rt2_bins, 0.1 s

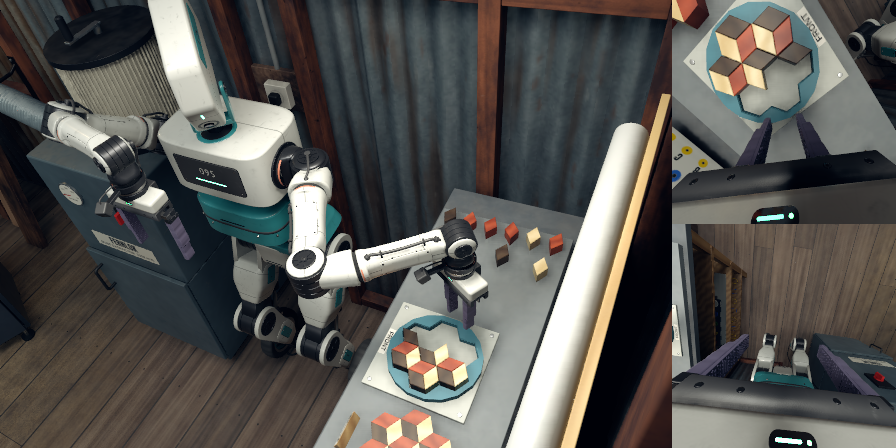R 370 42 1175, 0 0 -100, 0 -100 0, 128. L 159 646 944, 0 0 -100, -52 -85 0, 46. Base. Camera 877 923 2073, -55 -43 -71, -47 87 -16

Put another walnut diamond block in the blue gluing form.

0 128 128 128 128 128 128 0 112 129 128 128 128 127 164 128 128 128
